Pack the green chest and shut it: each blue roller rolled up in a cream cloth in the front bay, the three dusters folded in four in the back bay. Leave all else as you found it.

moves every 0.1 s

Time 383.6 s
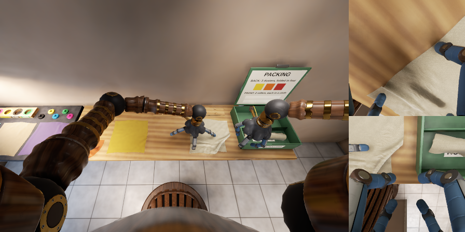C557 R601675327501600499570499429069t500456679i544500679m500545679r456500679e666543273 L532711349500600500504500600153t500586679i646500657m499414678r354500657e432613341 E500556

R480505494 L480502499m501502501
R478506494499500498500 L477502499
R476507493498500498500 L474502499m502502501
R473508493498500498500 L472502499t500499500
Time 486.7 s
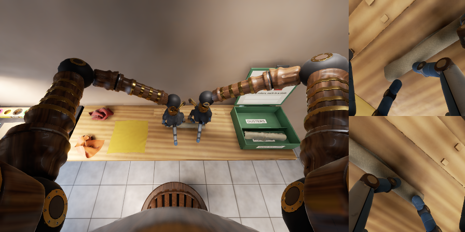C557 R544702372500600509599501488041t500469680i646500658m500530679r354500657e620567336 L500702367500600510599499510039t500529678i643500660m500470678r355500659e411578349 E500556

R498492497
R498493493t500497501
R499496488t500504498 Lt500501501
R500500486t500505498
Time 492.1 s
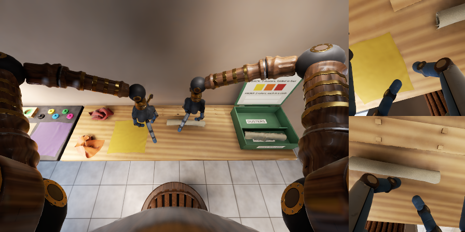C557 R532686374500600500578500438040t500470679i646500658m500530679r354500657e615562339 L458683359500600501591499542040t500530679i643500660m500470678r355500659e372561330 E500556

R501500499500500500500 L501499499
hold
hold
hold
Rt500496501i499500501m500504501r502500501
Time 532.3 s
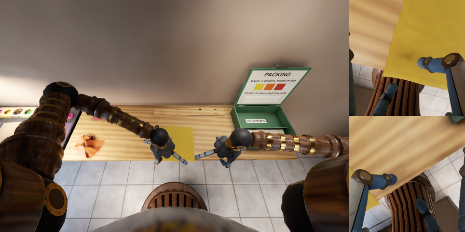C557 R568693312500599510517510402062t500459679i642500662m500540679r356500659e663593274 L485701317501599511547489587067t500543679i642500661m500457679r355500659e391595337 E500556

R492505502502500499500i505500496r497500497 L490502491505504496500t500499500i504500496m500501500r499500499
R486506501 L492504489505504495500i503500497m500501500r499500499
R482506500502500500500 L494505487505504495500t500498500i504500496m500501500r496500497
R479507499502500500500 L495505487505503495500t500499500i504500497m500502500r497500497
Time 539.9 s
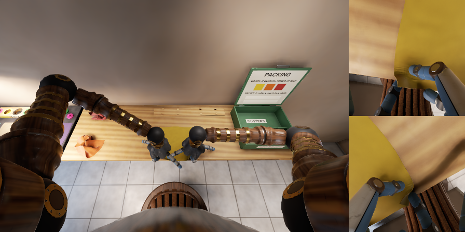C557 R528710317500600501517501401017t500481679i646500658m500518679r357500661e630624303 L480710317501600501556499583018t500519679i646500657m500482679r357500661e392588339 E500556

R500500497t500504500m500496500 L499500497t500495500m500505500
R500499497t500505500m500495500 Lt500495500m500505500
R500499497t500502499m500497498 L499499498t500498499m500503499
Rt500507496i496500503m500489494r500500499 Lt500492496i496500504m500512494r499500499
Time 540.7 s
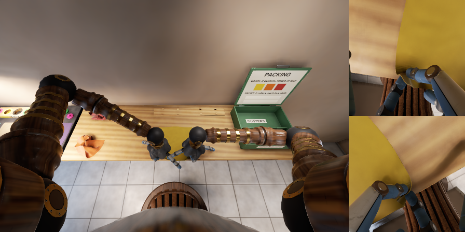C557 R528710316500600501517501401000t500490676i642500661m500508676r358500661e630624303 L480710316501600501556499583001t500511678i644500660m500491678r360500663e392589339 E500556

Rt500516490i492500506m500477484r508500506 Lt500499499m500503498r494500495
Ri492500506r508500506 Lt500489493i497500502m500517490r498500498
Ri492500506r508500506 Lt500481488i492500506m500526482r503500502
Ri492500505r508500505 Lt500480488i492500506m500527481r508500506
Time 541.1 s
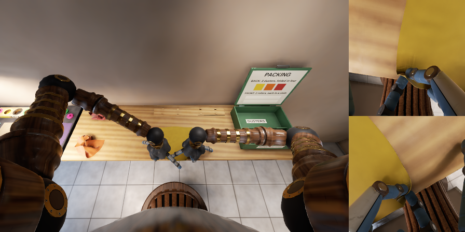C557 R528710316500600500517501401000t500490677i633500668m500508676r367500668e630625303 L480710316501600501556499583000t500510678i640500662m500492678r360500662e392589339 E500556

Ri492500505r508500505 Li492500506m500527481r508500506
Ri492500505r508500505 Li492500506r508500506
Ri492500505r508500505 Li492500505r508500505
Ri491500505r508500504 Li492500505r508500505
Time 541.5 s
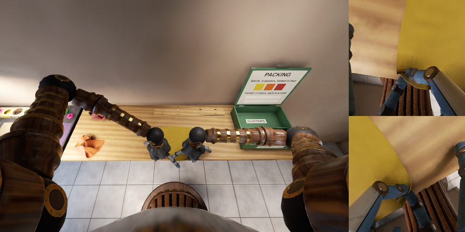C557 R528710316500600500517501401000t500490677i623500674m500508676r377500674e630625303 L480710316501600501556499583000t500510678i630500669m500492678r370500670e392589339 E500556

Rr505500502 Li492500505r508500505
Ri495500502r503500501 Li492500505r508500505
R500498500499500499500i496500501r504500501 L500499499499500501500i491500505r508500504
R500495500 L500495500i492500504
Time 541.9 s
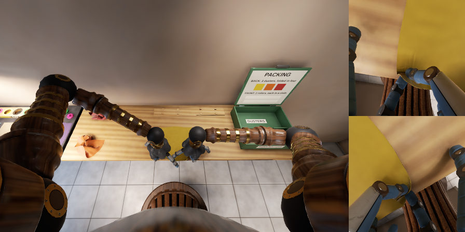C557 R528710316500600499517499401000t500490677i616500677m500508676r383500676e630624303 L480710316500600500556500583000t500510678i621500675m500492678r379500675e392588340 E500556

R500491501499500500500r503500501 L500491501i494500503r504500502
R500487503499500500500 L499487503499500501500i496500502r504500502
R501486504 L498485504
R501486505498500500500 L499486506499500501500
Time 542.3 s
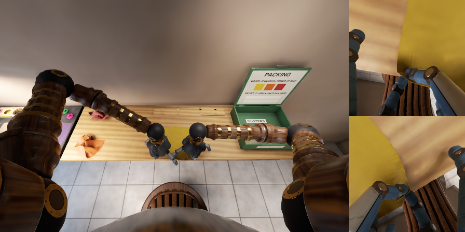C557 R528705318500600498517498401000t500490677i615500677m500508676r385500677e630622305 L479704318499600499556502583000t500510678i616500677m500492678r384500677e392584340 E500556

R500487507 L499487507498500501500
R500488510497500499500 L499488510497500502500
R501489513496500499500 L499490513497500502500
R501490516496500499500e496496508 L499491518496500502500
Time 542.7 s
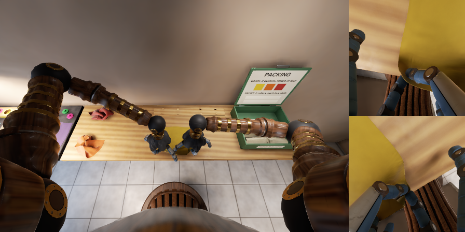C557 R529699323501600493517493402000t500490677i615500677m500508676r385500677e630620308 L479700323496600494556507583000t500510678i616500677m500492678r384500677e393578342 E500556

R501491519496500499500 L499491521496500503500
R501492522495500499500 L499491523496500503500
R501492523495500499500 L499492524496500502500
R501494523496500499500 L500494524496500502500
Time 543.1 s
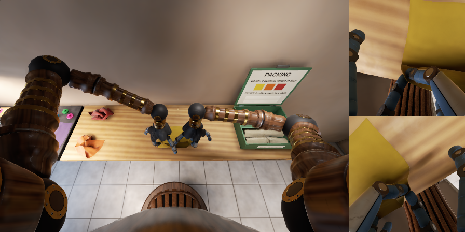C557 R529696333503599485517485403000t500490677i615500677m500508676r385500677e627617312 L479696333493599488556514582000t500510678i616500677m500492678r384500677e394573343 E500556

R500497522497500499500 L500496522497500503500
R501499520496500499500 L499499521497500503500
R501502519496500499500 L499502521497500502500
R501504519496500500500e489501508 L499504520497500502500
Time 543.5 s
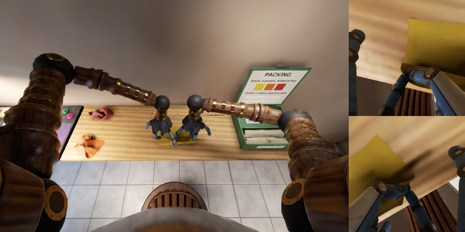C557 R530696342504598479516479404000t500490677i615500677m500508676r385500677e623615317 L478696343489598483555521581000t500510678i616500677m500492677r384500677e398572345 E500556

R500506519496500500500e488502508 L499506520497500503500
R501507518496500499500e487501509 L499508519497500503500
R501508517496500499500 L500508518497500503500
R500508515497500499500 L499508516497500503500
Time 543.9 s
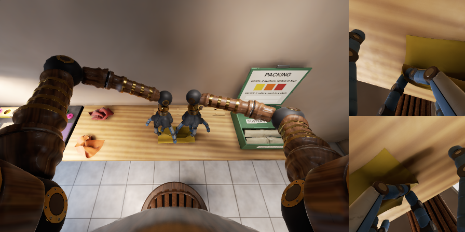C557 R530700350505596472516472405000t500490676i615500677m500508676r385500677e619615320 L478700351484596477554528580000t500510678i616500677m500492677r384500677e403575346 E500556

R500508513497500499500 L499508513497500502500
R501507511 L500507511498500501500
R501507509499500500500 L499507509499501501500
R501507508 L499507508499501501500
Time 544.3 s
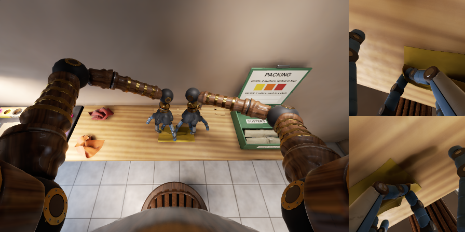C557 R530704354505595469516468407000t500490676i615500677m500508676r385500677e615615323 L478703356482595474554532578000t500510678i616500677m500493677r384500677e407578347 E500556

R500507508499500499500 L500508508
R500507507 L500507507500500501500
R500507506499500500500 L499506505
R501505504m500477484 L499505504499500501500
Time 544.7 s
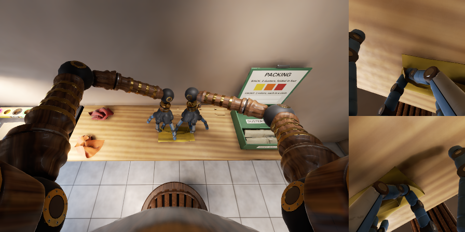C557 R531707358506594467516466407000t500490676i615500677m500508676r385500677e612616324 L478707359481594473553533578000t500510678i616500677m500493677r384500677e410581347 E500556

R500503502 L500504502
hold
R500500499
hold
hold
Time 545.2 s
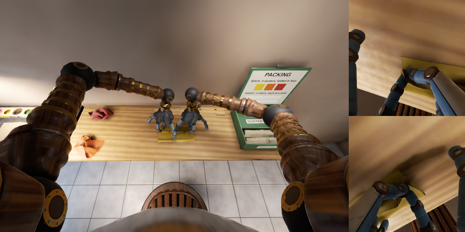C557 R531708358506594467516467407000t500490677i615500677m500508676r385500677e611616325 L478707360481594472553534578000t500510678i616500677m500493677r384500677e411582348 E500556

hold
R500499499499500499500
hold
R499499499500500500500
hold
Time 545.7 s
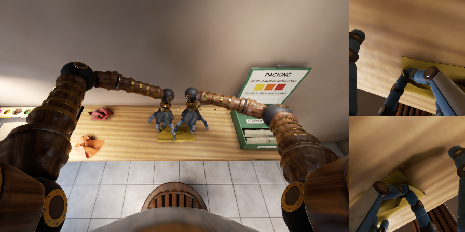C557 R531708358506594466516466407000t500490677i615500677m500508676r385500677e611616325 L478707360481594472553534578000t500510678i616500677m500493677r384500677e411582348 E500556

hold
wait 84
R500499501502500500500 L500500500501500499500
R500499503504500501500t500513491m500480486 L500500502503500498500
R499500504505500501500t500510494m500484490 L501500503504500497500t500486491i508500496m500519487r493500496
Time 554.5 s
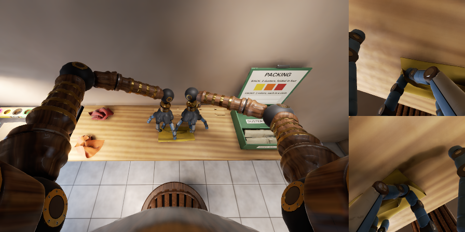C557 R531708359505595469516468406000t500490676i615500677m500508676r385500677e611616324 L478708360482595474554532578000t500510678i616500677m500493677r384500677e410581347 E500556

R499500505505500501500t500509495m500486491 L501500503504500497500t500496497i517500491m500505496r480500488
R499500506504500501500t500506496i508500497m500491494r492500497 L501500504504500497500t500504500i528500482m500494501r479500487
R499500506505500501500t500499500i517500491m500501500r480500489 L501501504504500497500t500504501m500493502r484500489
R499501506506500501500t500493502i522500487m500509503r477500486 L501501504505499497500t500508501i512500491m500489502r487500490
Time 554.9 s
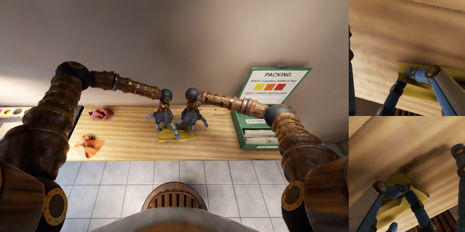C557 R530708362504597476517475405000t500489677i623500674m500508676r377500673e613616324 L479708363486597479555525580004t500513678i641500662m500489678r364500665e408581347 E500556

R499501505506500501500i520500487r481500487 L501501504506500496500t500504501i505500495m500494501
R499501505507500501500t500491502i514500490m500511503r487500490 L500501503506500496500t500506500m500493500
R499501505507500501500t500497501i509500492m500505501r492500493 L500501504506500496500t500502500m500498500r496500497
R500501506507500501500t500495500m500506500r495500496 L501501505506500496500t500505500m500495500
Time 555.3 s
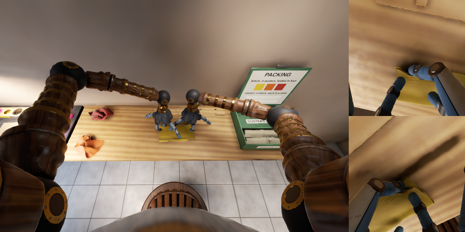C557 R530709365503599485517485403019t500481679i643500660m500519679r357500659e615615323 L480709365492599488556514582019t500519679i645500658m500481679r355500658e404580346 E500556

R500501507507500501500t500498500i503500497m500502500 L501500505506500496500t500502500m500497500r499500499
R500500508506500501500t500496500m500504500 L501499507505500497500t500504500m500496500
R499499510505500501500t500498500 L501499508503500498500
R499499512504500501500t500497500m500504500e497502501 L501499510503500498500t500503500m500497500
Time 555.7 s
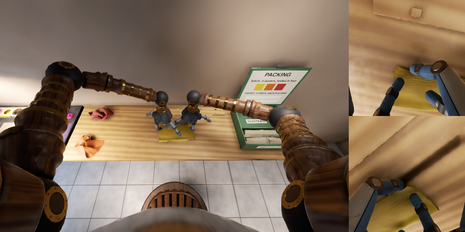C557 R530709370501600494517494402026t500477679i646500657m500522679r354500657e616615322 L480709369496600495556506582026t500523679i646500657m500478678r354500657e401579345 E500556

R499499513503500501500e496502501 L500499512503500497500t500502500m500497500
R500499514504500501500t500498500m500503500 L500498513503500497500t500502500
R500498514504500500500t500498500 L500498512504500498500t500502500m500497500
R500498513504500500500t500498500m500502500 L499499511504500498500t500502500
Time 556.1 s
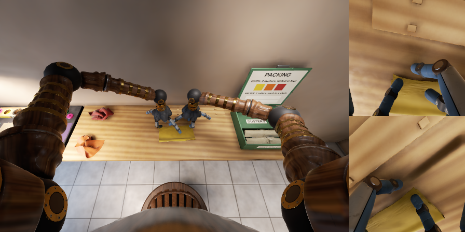C557 R530709376500600499517499401031t500475679i646500657m500526679r354500657e616615322 L481709375500600499557501582032t500525679i646500657m500475678r354500657e400580344 E500556

R500498512504500501500t500498500m500502500 L499499511503500498500t500502500m500498500
R500499510504500501500t500498500 L500499509503500498500
R500499507504500501500 L500499506503500498500
R500499503
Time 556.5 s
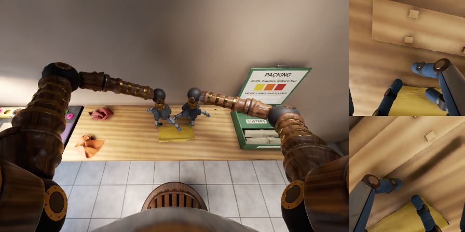C557 R530709381499600504517504402035t500472679i646500657m500527679r354500657e616615323 L481709379503600504557495582035t500527679i646500657m500473678r354500657e399580344 E500556

hold
L500499499501500500500
hold
hold
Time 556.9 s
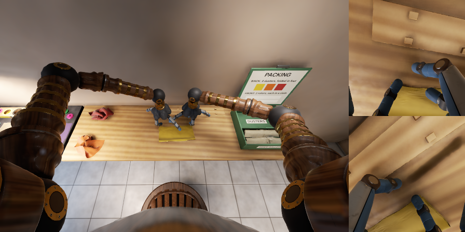C557 R530709382499600505517505402036t500472679i646500657m500527679r354500657e616615323 L481709379503600505557494582035t500527679i646500657m500473678r354500657e398580344 E500556

R504497498t500499500m500501500 L500498499500501500500t500503500m500497500
R508495498499500500500m500502500 L500496498499503501500
R512493497t500499500 L501495497499504501500t500505500m500495500
R514492497499500499500t500499500m500502500 L501494497499504501500t500503500
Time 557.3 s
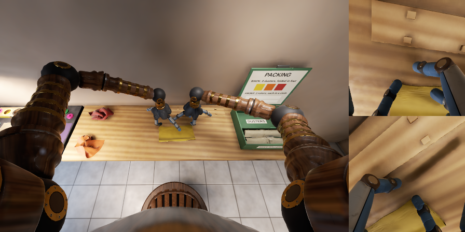C557 R533707381499600504517504402038t500471679i646500657m500529679r354500657e618614321 L481708379503600504560496580041t500531679i646500657m500470678r354500657e399579344 E500556

R516491496t500499500 L501494496499504501500t500504500m500495500
R516491496499500500500t500498500m500502500 L501494496499504500500
R518490496498500500500m500501500 L501494495499504500500t500504500m500495500
R518490495t500498500m500501500 L501494495499503501500m500497500
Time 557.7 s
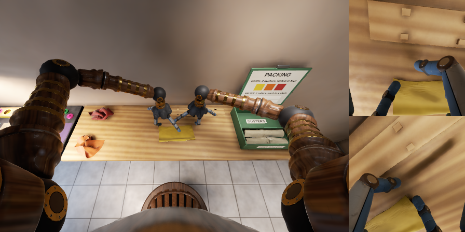C557 R540704380500600502517503402041t500470679i646500657m500531679r354500657e624611319 L481705378502600502564497576050t500535679i646500657m500465678r354500657e399577345 E500556

R518490495m500501500 L502494495499503501500t500505500m500495500
R518490495499500499500t500499500m500502500 L502494495499504501500t500503500m500497500
R518489495498500499500t500499500 L502495495499504501500t500505500m500495500
R516490495t500499500m500502500 L502497495500504500500t500503500
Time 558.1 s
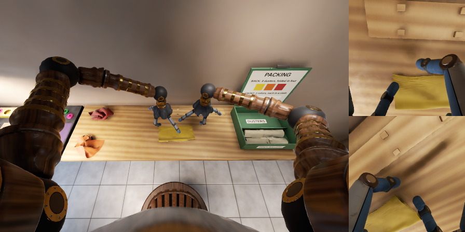C557 R548699378500600501517501402044t500468679i646500657m500532679r354500657e630608316 L482703376500600500569499573060t500540679i646500657m500461678r354500657e400575345 E500556

R515491494499501500500t500499500e509499492 L502498495500505500500t500505500m500495500
R514491494t500498500m500502500 L502498494500506500500t500503500
R515491494500501500500m500501500 L504498494500506500500t500505500m500495500
R515490493500502500500t500498500m500502500 L505499494500506500500t500503500m500497500
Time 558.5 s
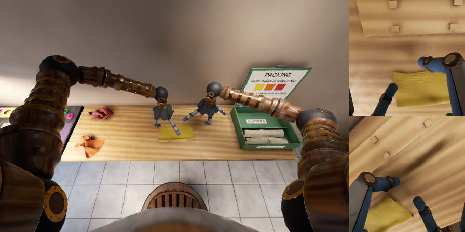C557 R555696376500600500516500401048t500466679i646500657m500534679r354500657e635606311 L484703374501600500574499567070t500545679i646500657m500456678r354500657e401574346 E500556

R515490493m500501500 L505499493500506500500t500505500m500495500
R515491493t500498500m500502500 L505498493500506500500t500503500m500497500
R515491492500501499500t500499500m500501500 L505498493500507500500t500505500m500495500
R515490492t500499500m500502500 L506499493500507500500t500503500
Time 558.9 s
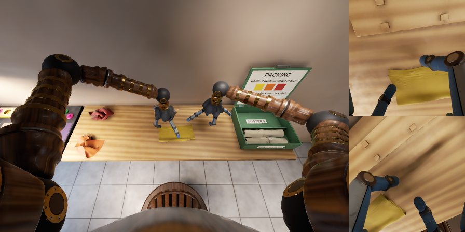C557 R562692373500600501514501401051t500464679i646500657m500535679r354500657e641604306 L486702371500600500581500559079t500550679i646500657m500451678r354500657e403574346 E500556

R514490492499501500500t500499500m500501500 L507499493500506500500t500505500m500495500
R514490492499502500500t500498500m500502500 L508499493500506500500t500502500
R514491493 L508499493500506500500t500505500m500495500
R514491492500501500500t500498500m500502500 L507499493500506500500t500503500m500497500
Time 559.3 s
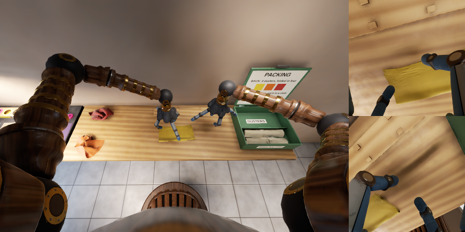C557 R568688370500600500512500401055t500463679i646500657m500537679r354500657e646601302 L490702369500600500586500551089t500554679i646500657m500446679r354500657e405573347 E500556

R513491492500501500500 L507498493500506500500t500506500m500494500
R512491492m500502500 L507498492500506500500t500502500m500497500
R511491493500501500500t500499500m500501500 L507499493500506500500t500505500m500494500
R512492493t500498500m500502500 L507500493500507500500t500502500m500497500
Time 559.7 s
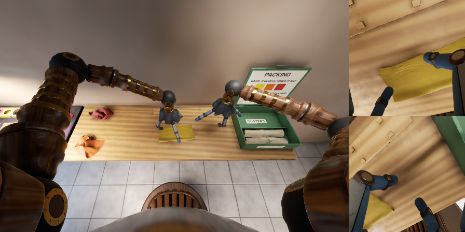C557 R574684367500600500511500401058t500461679i646500657m500539679r354500657e650598297 L493702366500600500590500543099t500559679i646500657m500441679r354500657e408573349 E500556

R510492493500501500500m500501500 L507499493500507499500t500506500m500494500
R510492493m500502500 L507499493500506499500t500503500m500498500
R509493493500501499500t500499500 L506499494500506500500t500506500m500494500
R508494494500502499500e503500495 L506499493500506500500t500502500m500497500
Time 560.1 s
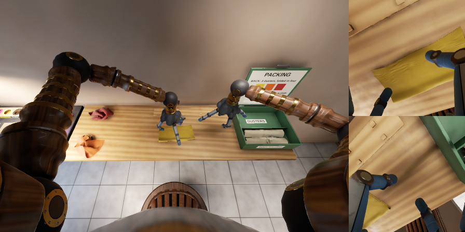C557 R579682364500600501509501400061t500460679i646500657m500540679r354500657e654596292 L496702364500600500594500533108t500564679i646500657m500437679r354500657e411573349 E500556

R507494494 L506500493500506500500t500506500m500494500
R507494494499501500500 L505501494500506500500t500502500m500497500
R507494494 L505501494500506500500t500506500m500494500
R506494494500501500500 L506502493500505500500t500502500m500497500
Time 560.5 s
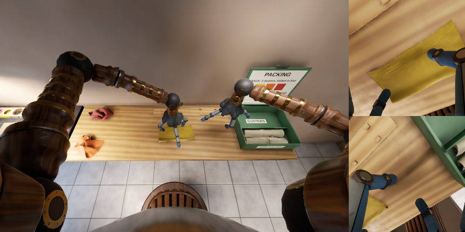C557 R582679362500600500507500400062t500459679i646500657m500541679r354500657e656595289 L499702361500600500597500524118t500569679i646500657m500431679r354500657e413573350 E500556

R506494494500502500500 L506503492500505500500t500506500m500494500
R506494494 L505504493500506500500t500502500m500498500
R505495495500501500500 L505504494501506499500t500506500m500494500
R505495496500501500500 L505504494501505499500t500502500m500497500
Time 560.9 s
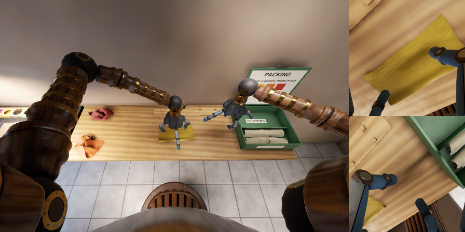C557 R585677360500600500505500400062t500459679i646500657m500541679r354500657e658594286 L502704359500600500599500516127t500574679i646500657m500427679r354500657e416574351 E500556

R504496496500501500500 L504504494500505500500t500506500m500493500
R503496496500501500500 L503504495500506500500t500502500m500498500
R502497496500501500500 L503503496500506500500t500506500m500494500
R502497497 L502502496500505500500
